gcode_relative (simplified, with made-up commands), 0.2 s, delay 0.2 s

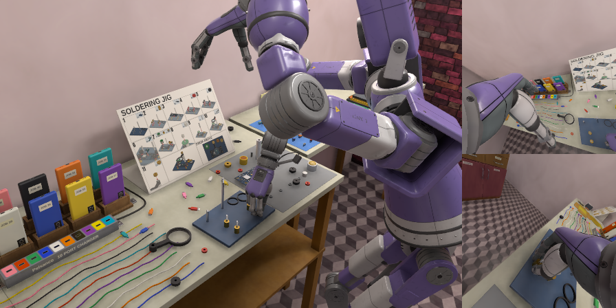R 368 -23 27, 0 0 -100, 34 94 0, 8, tips 15 34 124, 23 56 125, 7 58 125, -10 43 56. L 464 111 541, 0 0 -100, -100 0 0, 96, tips 15 12 123, 21 -106 124, 4 -106 125, -13 -107 122. Base. Camera 281 1041 877, 14 -84 -52, -98 -19 3

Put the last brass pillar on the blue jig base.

T1 G91 G1 X0.0 Y0.0 Z0.0 A0.0 B0.0 C0.0 S11.8
T1 M100 (thumb) -0.2 -1.5 0.1
T1 M100 (index) 0.2 1.6 -0.2
T1 M100 (middle) 0.0 1.6 -0.1
